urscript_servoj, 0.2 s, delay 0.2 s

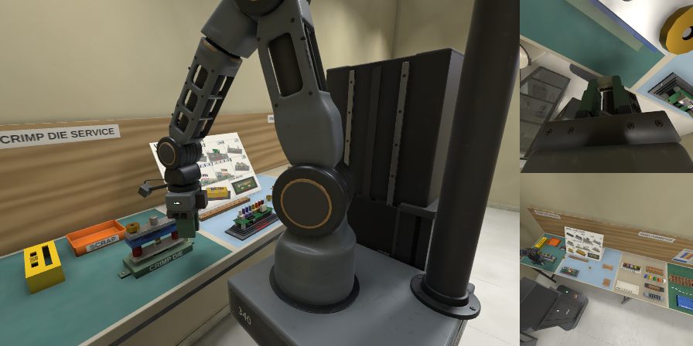R joints 68 6 138 0 35 -28, 173 -276 98, 1 -1 -100, -65 -76 0, 21. Torso joints 467. Base. Camera 362 225 366, -61 -75 -26, -77 64 -3
servoj([1.1844, 0.1115, 2.4080, 0.0078, 0.6119, -0.4883])
rq_move(197)
set_torso([0.467])
set_base([0.000, 0.000, 0.0000])

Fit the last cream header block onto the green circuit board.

servoj([1.4974, 0.0978, 2.4295, 0.0052, 0.6030, -0.4935])
rq_move(213)
set_base([0.000, 0.000, -0.0001])
